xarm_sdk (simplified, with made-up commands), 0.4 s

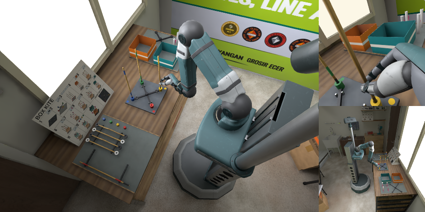R 501 -125 107, 77 32 -56, 36 -93 -4, 0, tips 15 38 125, 16 55 126, 6 41 65. Base. Camera 122 462 1076, 27 -39 -88, -86 -52 -3
arm.set_servo_cartesian([501.0, -125.5, 107.0, -176.1, -56.0, 17.7])
arm.set_gripper_position(0)
arm.move_thumb(15.2, 38.0, 125.3)
arm.move_index(16.4, 55.4, 126.3)
arm.move_middle(5.8, 41.4, 65.3)
base.move(0.0, 0.0, 0.0)

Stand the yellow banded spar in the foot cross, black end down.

arm.set_servo_cartesian([501.0, -125.6, 106.6, -176.0, -56.0, 17.7])
arm.set_gripper_position(22)
arm.move_thumb(15.3, 32.2, 125.2)
arm.move_index(16.3, 61.1, 126.2)
arm.move_middle(5.8, 41.3, 66.3)
base.move(-0.1, 0.0, 0.0)
